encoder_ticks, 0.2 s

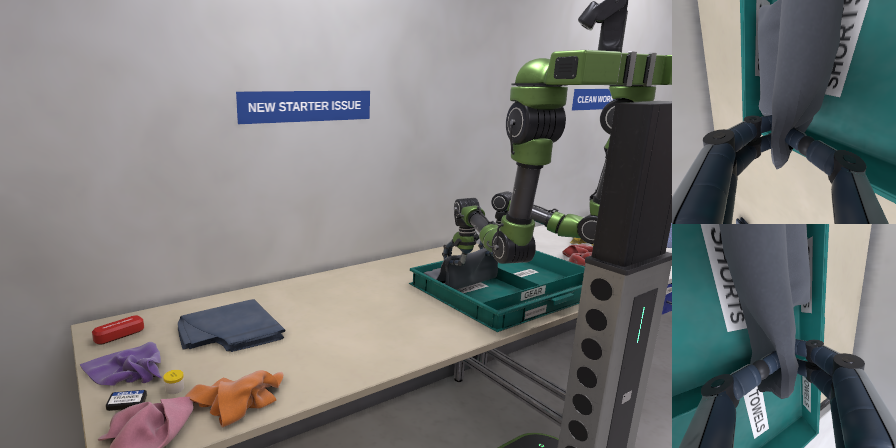R joints -15 -1 103 2 -109 15, 504 -124 143, 54 0 -84, 84 1 54, 3, tips 0 -8 141, 12 12 145, -12 11 145. L joints -22 1 102 3 -109 23, 501 80 144, 54 1 -84, -84 0 -54, 3, tips 0 7 141, 12 -13 145, -12 -13 145. Torso joints 788. Base. Camera -803 1399 815, 82 -50 -28, -52 -85 0
1877,2036,3224,2070,805,2220,3,0,-8,141,12,12,145,-12,11,145,1802,2055,3204,2078,810,2307,3,0,7,141,12,-13,145,-12,-13,145,788,0,0,2048

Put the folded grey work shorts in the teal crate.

1874,2016,3207,2083,805,2226,0,0,13,128,12,-10,134,-12,-10,134,1797,2038,3185,2098,808,2315,0,0,-14,128,12,10,134,-12,10,134,788,0,0,2048
